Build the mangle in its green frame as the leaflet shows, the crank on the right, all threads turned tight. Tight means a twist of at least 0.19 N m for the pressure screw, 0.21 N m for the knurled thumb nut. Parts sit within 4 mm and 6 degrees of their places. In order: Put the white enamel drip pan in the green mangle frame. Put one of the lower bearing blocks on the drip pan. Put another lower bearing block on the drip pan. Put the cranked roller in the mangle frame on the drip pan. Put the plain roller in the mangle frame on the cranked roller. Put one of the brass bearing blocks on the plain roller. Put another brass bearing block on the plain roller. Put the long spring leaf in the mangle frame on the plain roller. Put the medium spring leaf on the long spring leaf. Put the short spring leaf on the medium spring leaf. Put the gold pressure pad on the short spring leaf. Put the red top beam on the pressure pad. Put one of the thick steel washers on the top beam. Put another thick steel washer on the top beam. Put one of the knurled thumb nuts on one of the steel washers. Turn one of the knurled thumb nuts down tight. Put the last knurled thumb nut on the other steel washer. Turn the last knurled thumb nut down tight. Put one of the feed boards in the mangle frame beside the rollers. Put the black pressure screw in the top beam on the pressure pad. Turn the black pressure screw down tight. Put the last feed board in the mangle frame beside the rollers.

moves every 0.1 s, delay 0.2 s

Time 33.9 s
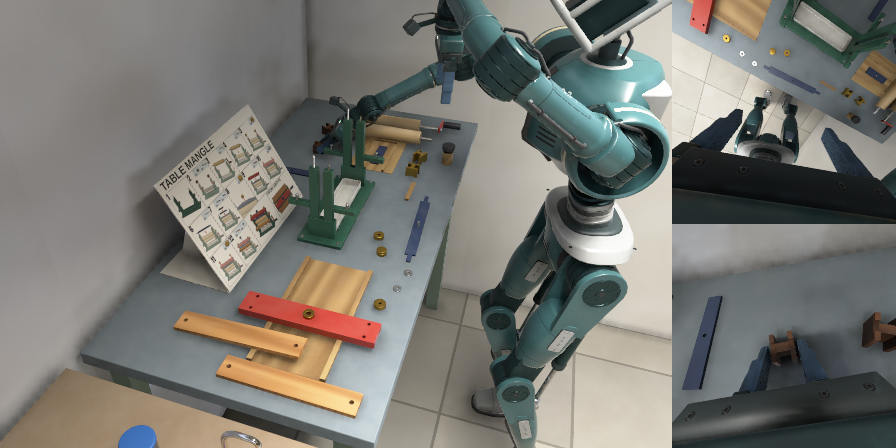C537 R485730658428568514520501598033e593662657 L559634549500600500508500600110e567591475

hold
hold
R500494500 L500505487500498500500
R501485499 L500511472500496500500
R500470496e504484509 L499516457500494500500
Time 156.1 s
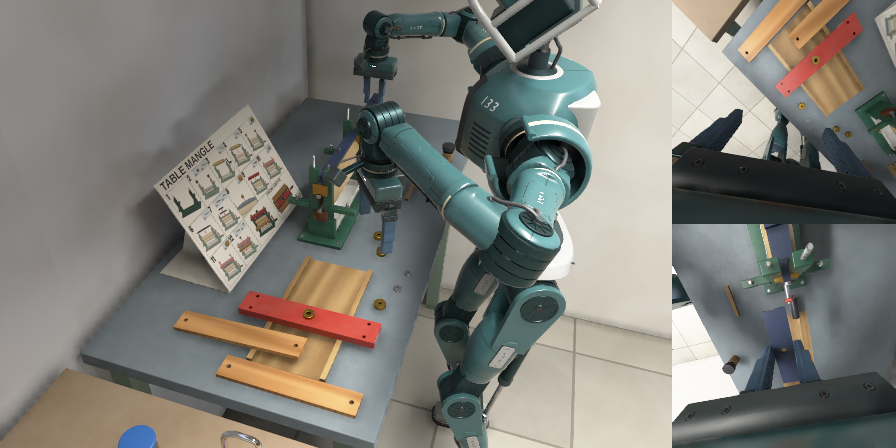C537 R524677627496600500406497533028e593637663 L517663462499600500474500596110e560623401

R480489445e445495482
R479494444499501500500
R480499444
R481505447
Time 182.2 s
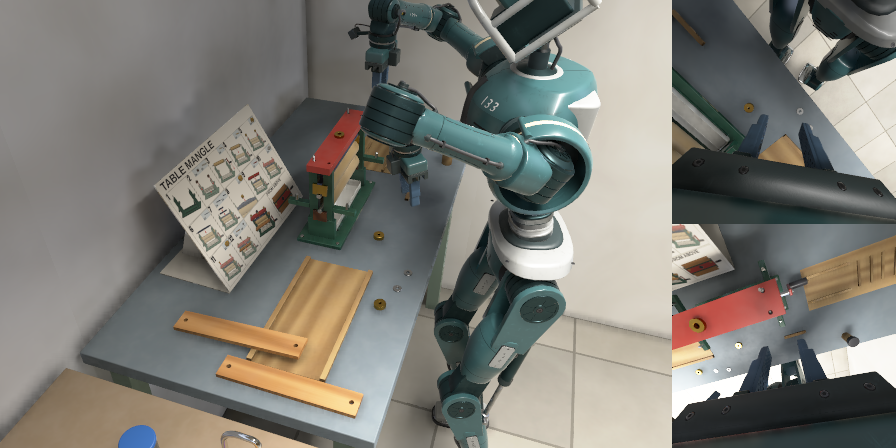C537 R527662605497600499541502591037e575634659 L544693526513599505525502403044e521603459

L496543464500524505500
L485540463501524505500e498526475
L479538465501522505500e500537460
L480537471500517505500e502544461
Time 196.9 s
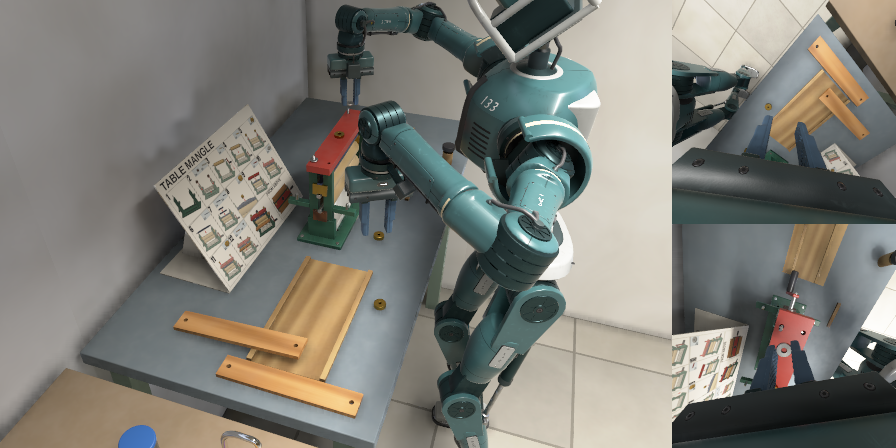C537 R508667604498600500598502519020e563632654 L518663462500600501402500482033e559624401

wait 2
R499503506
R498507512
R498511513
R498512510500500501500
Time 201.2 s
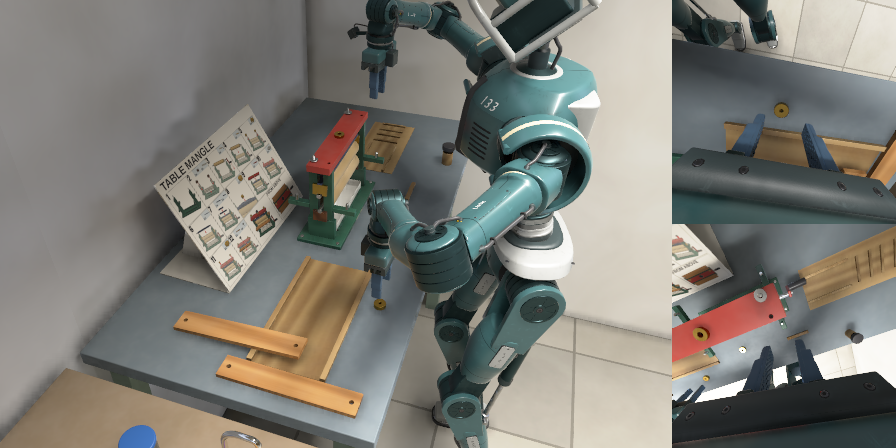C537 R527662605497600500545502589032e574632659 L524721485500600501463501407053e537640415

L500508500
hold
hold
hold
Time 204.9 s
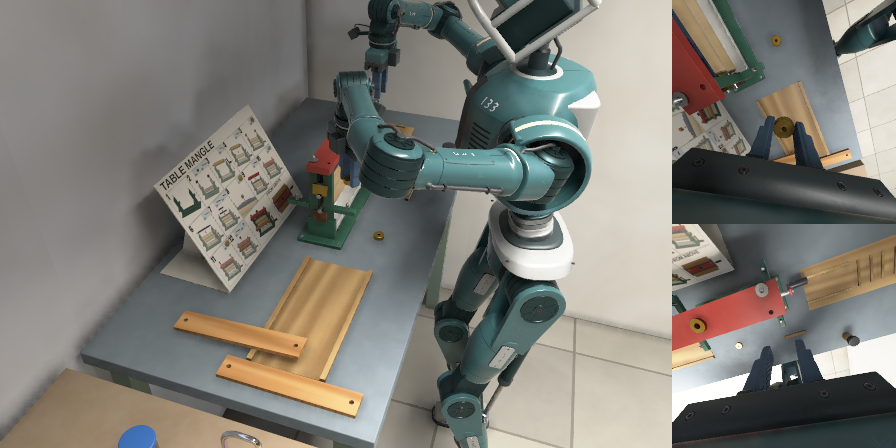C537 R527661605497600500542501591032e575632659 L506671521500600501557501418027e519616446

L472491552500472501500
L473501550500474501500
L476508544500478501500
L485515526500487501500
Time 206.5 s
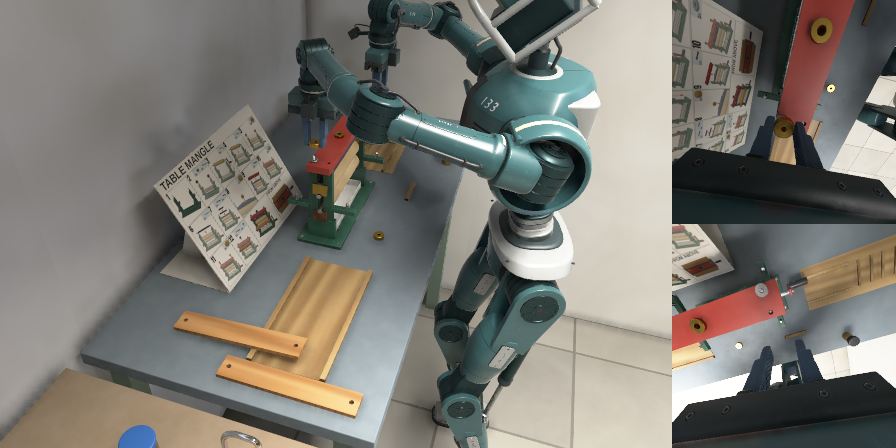C537 R527662605497600500542502591032e575632659 L488670551500600500594501466027e516615481

L500506499
L500503500
L500502500
hold
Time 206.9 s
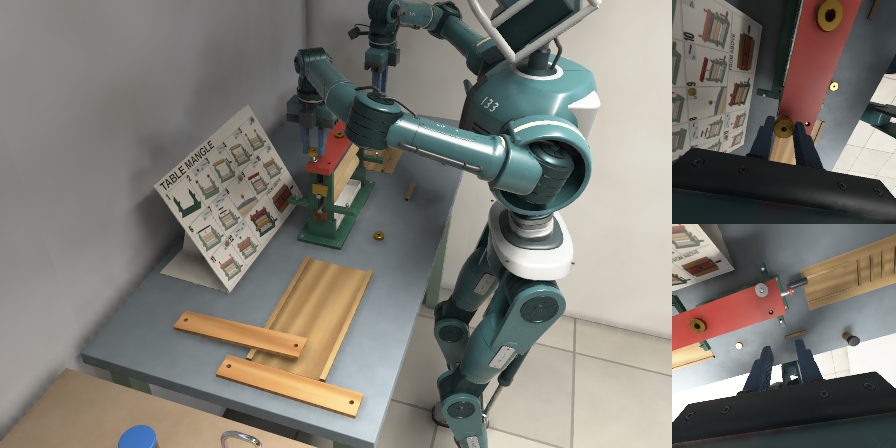C537 R527662605497600500542502591032e575632659 L487673550500600500594500466027e515617480

hold
L500500500
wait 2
L500501500
L500503500
L501504500
L501503501
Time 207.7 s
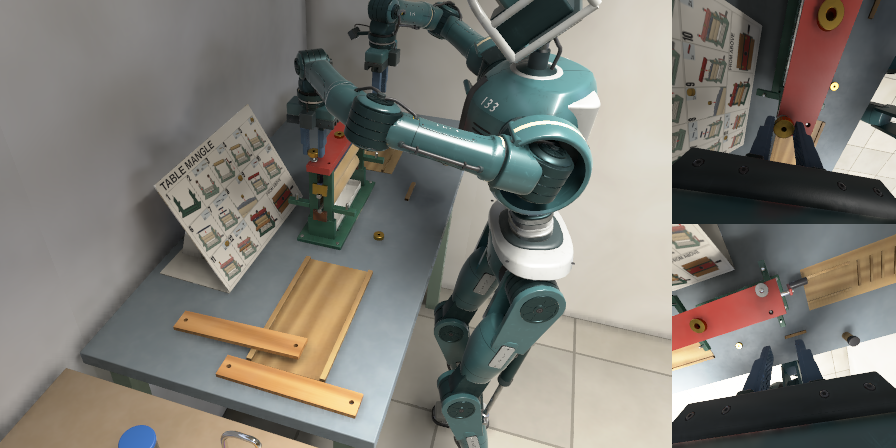C537 R527662605497600500542502591032e575632659 L487674550500600500594500466027e515617480

hold
hold
hold
L501503501500523499500
L501503501499546499500
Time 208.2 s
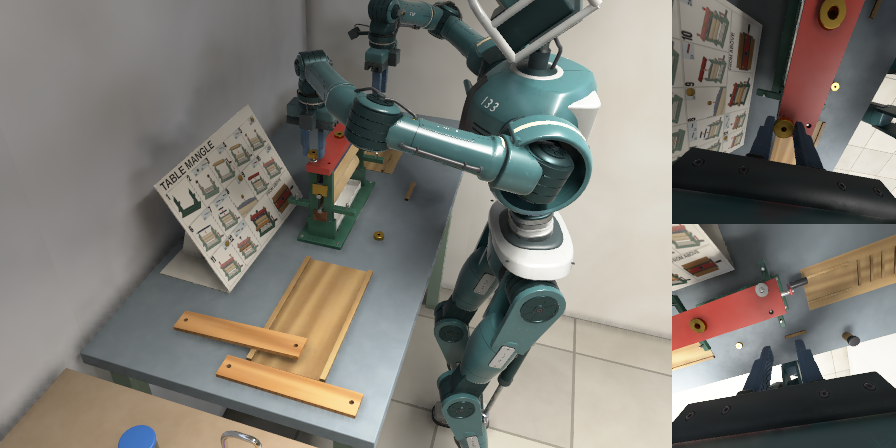C537 R527661605497600500541502591032e575632659 L487675550499600500594501466027e515617480

L501503501499555500500
L501503501500555500500
L501503501500555499500
L501503501500556499500
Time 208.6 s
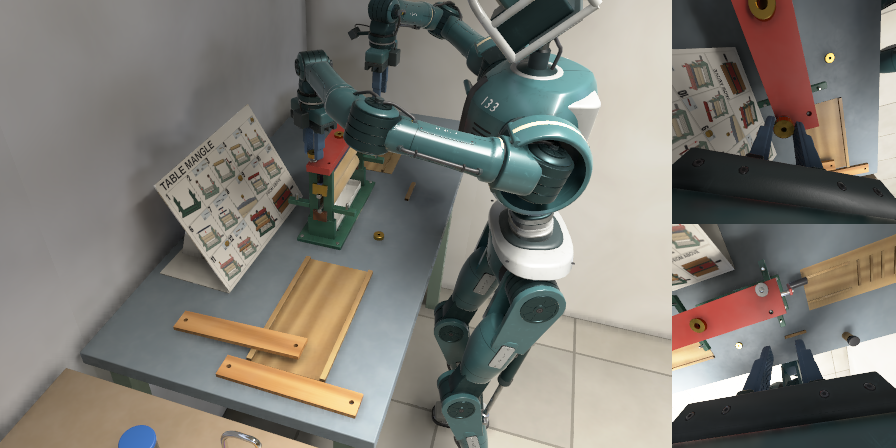C537 R527661605497600500542502591032e575632659 L487675550499600500556500417027e515619480

L501503501500556500500
L501503501500555500500
L501503502499555499500
L501502502499555499500
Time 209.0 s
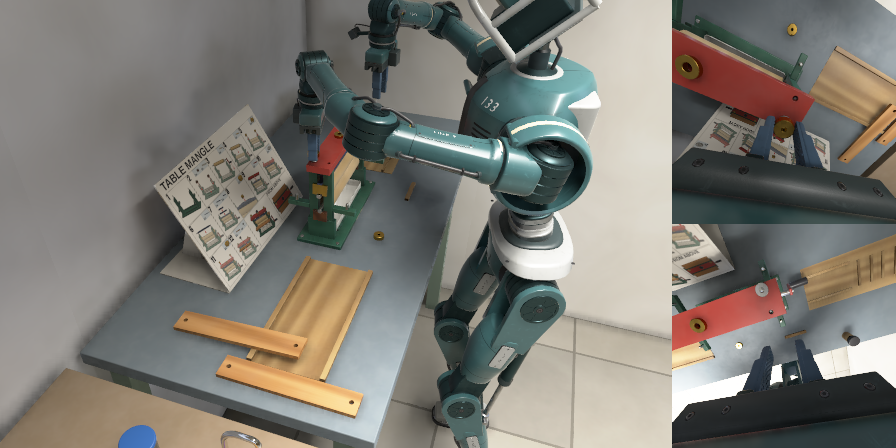C537 R527661605497600500542502591032e575632659 L487675549499600500477500403027e514621479

L501502502500555499500
L501502502500555500500
L501502503500556500500
L501502503500556499500
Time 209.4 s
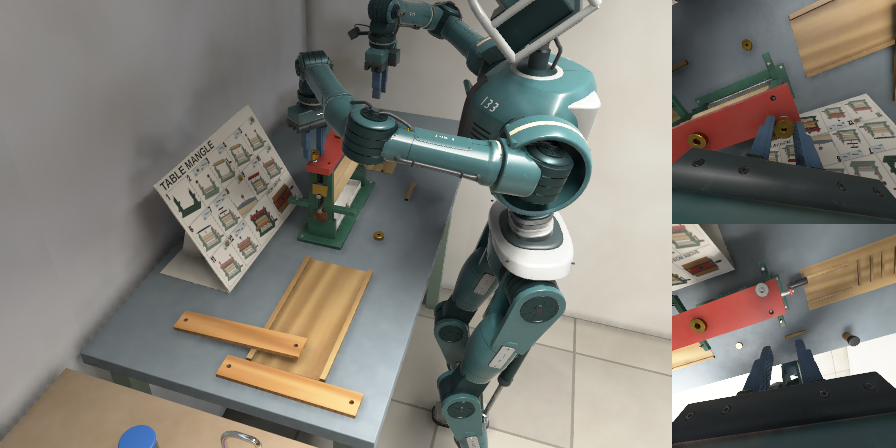C537 R527661605497600500542502591032e575632659 L487675549499600500414499450027e514623479

L501502503500556499500
L502502503500555500500
L502502502500556500500
L502502502500555499500
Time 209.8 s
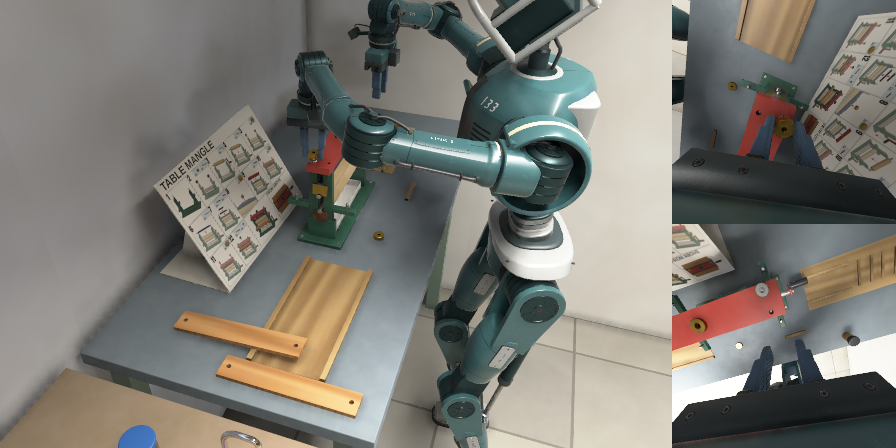C537 R527661605497600500542502591032e575632659 L487675549499600500404499529026e513625479

L502502502500555499500
L502502502500556499500
L502502502500556499500
L502502502499555499500
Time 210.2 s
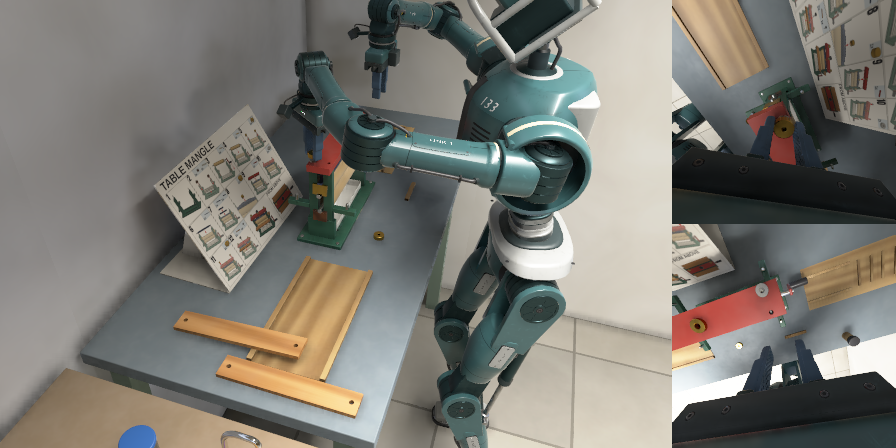C537 R527661605497600500542502591032e575632659 L487675549499600501456499590026e513627479

L502502502499556499500
L502502502500556499500
L502502502500555499500
L502502501500551500500
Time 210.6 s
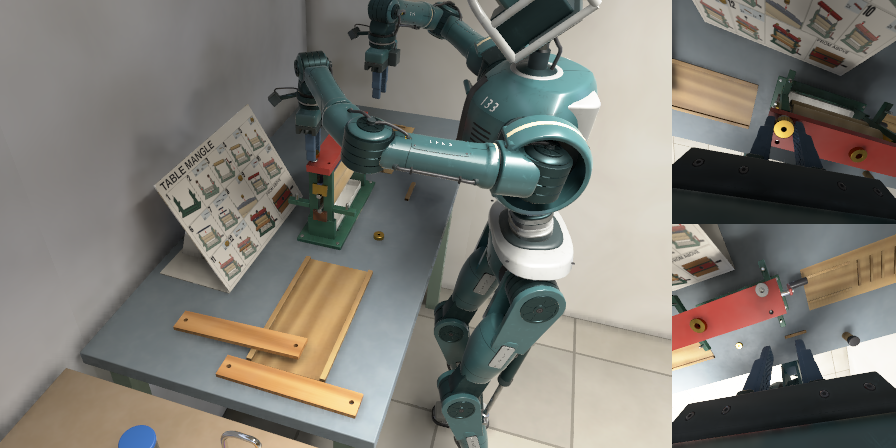C537 R527661605497600500542502591032e575632659 L487675549499600501536500593026e513628479

L502502501500533500500
hold
hold
hold
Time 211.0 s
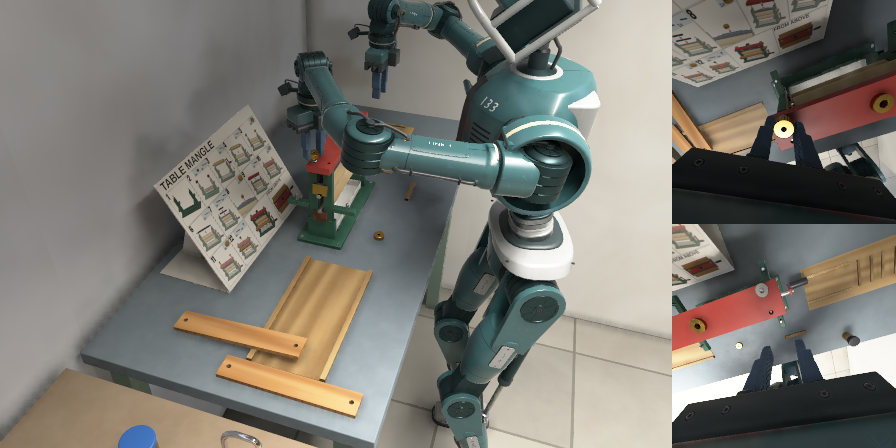C537 R527662605497600500542502591032e575632659 L487675550499600501582500558026e513629479

L500500500500500500500
hold
hold
hold
L500500500500500500511
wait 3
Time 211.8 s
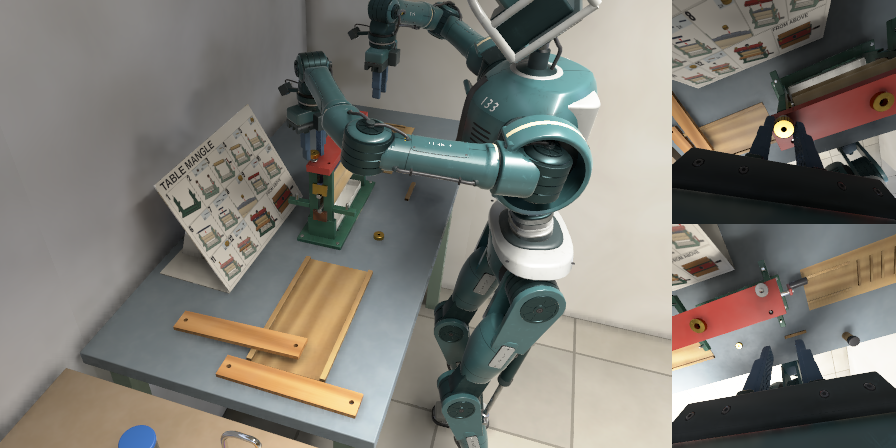C537 R527661605497600500542502591032e575632659 L487675550499600501582500557032e513629479

hold
L501501501
L502501501499492499500
L502501501500471499500
L501500501500453500500
L500500500500446500500
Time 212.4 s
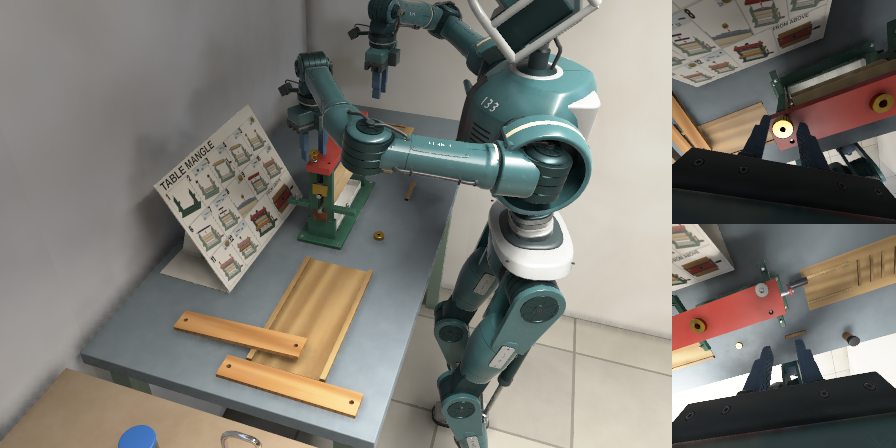C537 R527661605497600500542502591032e575632659 L487675550500600501579500561037e513629479

L500500500501445500500
L500500500501445500500
L500500500501445499500
L499500500501445499500
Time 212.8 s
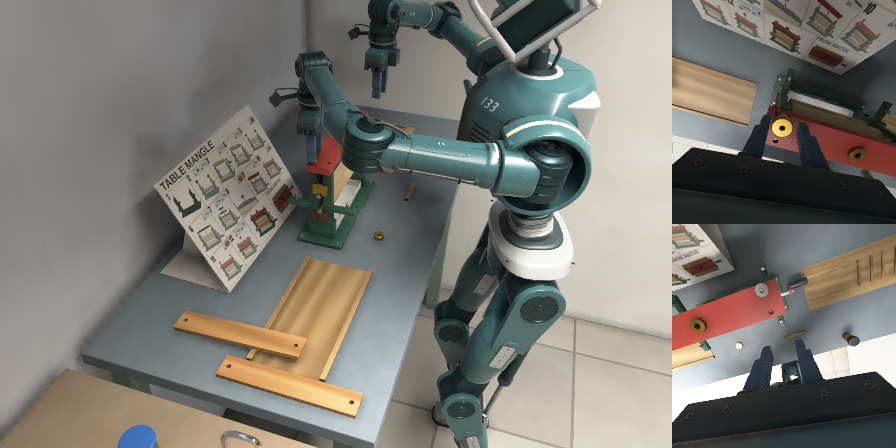C537 R527662605497600500542502591032e575632659 L488675550500600501516499599037e513628479

L499500500500444500500
L500500500500445500500
L501500500501445500500
L500500500501445499500
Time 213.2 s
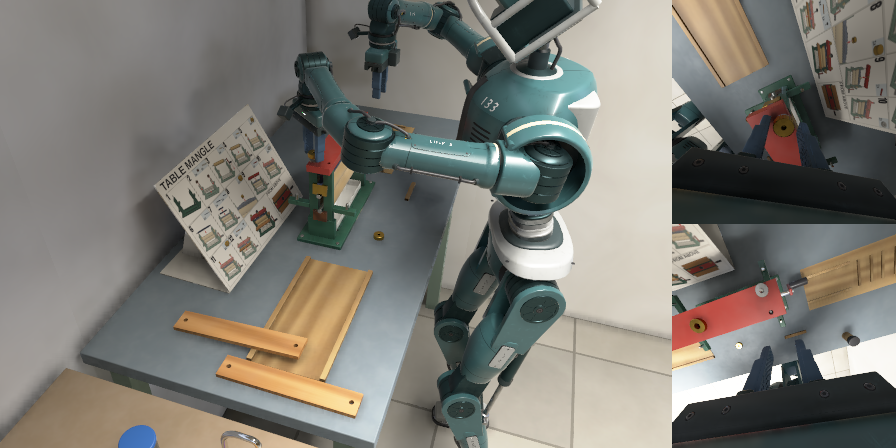C537 R527662605497600500542502591032e575632659 L487675550500600502438499578037e513627479

L499500500501444499500
L500500500500445500500
L500500500500446500500
L500500500501445500500
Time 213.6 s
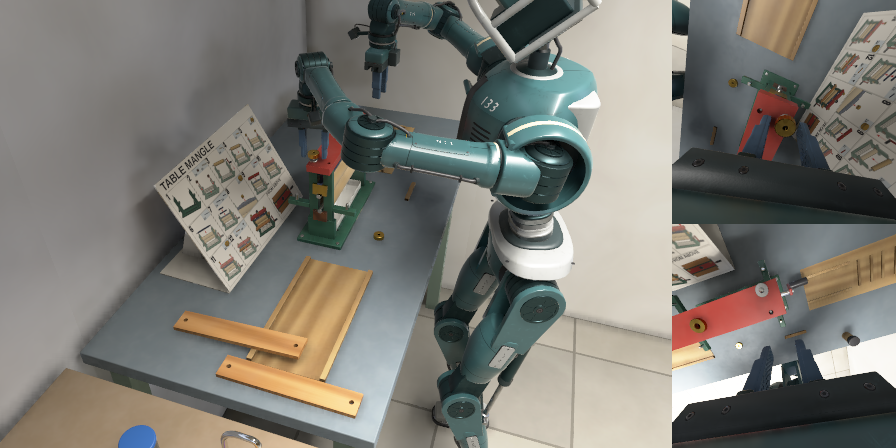C537 R527661605497600500542502591032e575632659 L487675550500600502400499506037e513627478

L500500500501444500500
L500500500500445499500e502493500
L500500500500446499500
L500500500501445500500
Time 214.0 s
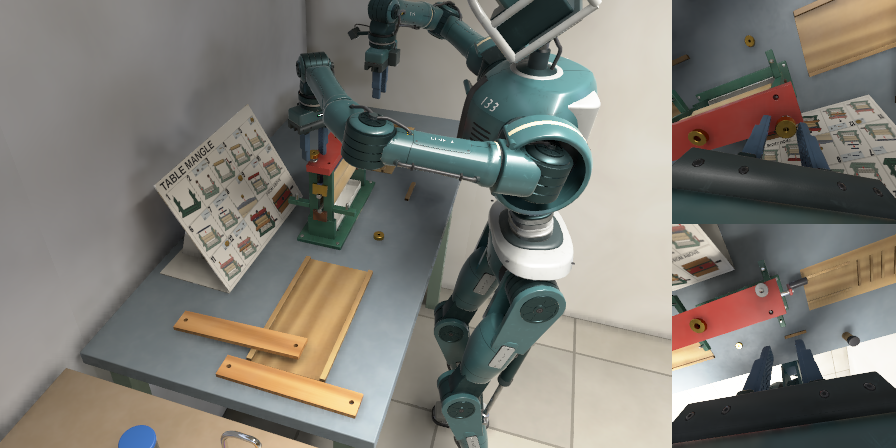C537 R527662605497600500542502591032e575632659 L487675550498600502428500431037e513625478

L500500500501445500500
L500500499500445499500
L500500500500444499500
L500500500500445500500
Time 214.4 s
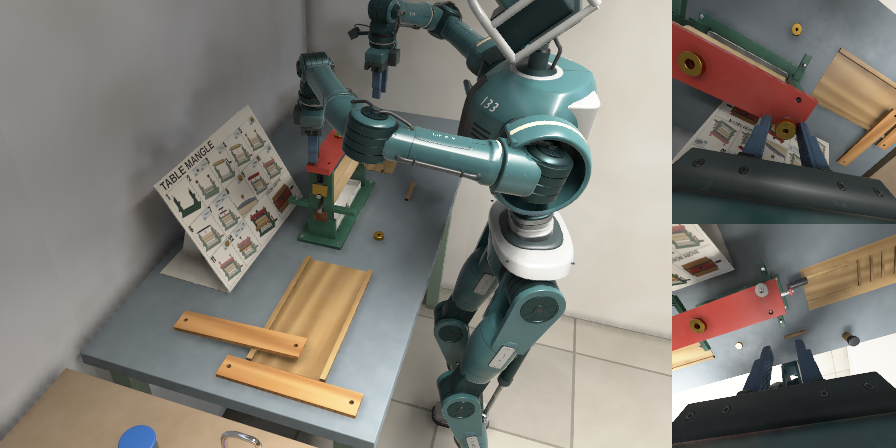C537 R527661605497600500542502591032e575632659 L487675550498600502501502400037e514623478

L500499500500445500500
L500500500501446500500
L500500500501445500500
L500500500501445499500
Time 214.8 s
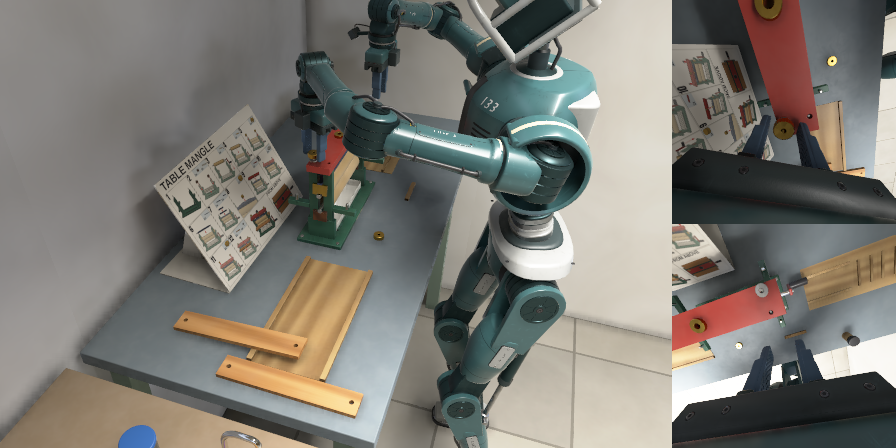C537 R527661605497600500542502591032e575632659 L487675550499600500575501434037e514621479

L500500500500454499500
L500500500500475500500
hold
L500500500500499500500
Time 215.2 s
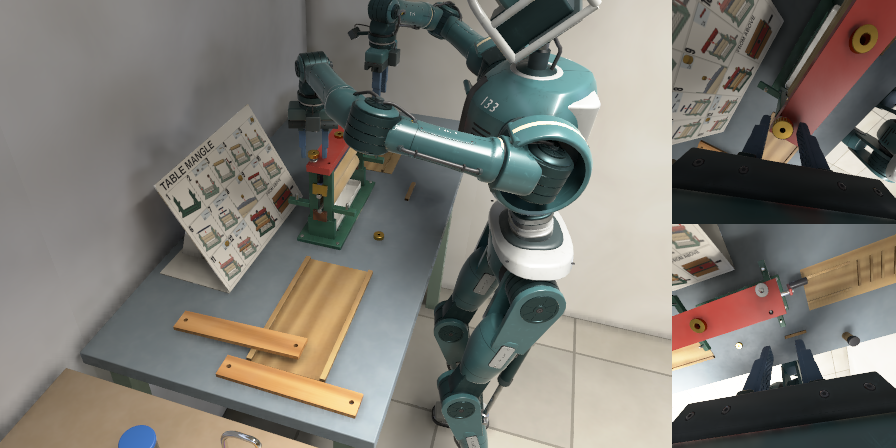C537 R527661605497600500542502591032e575632659 L487675550500600500600500505037e515619479

L500500500
hold
L500500500500500500479
L500500500
hold
